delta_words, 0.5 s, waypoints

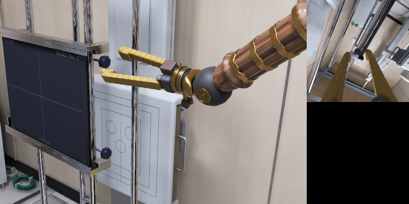R -99 247 1044, -78 0 63, -51 59 -63, 67. Camera 1584, 1 33 95, 100 -3 0

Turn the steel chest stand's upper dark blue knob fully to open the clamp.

R left 31 down 1 away 27 tipaway 0 close 19
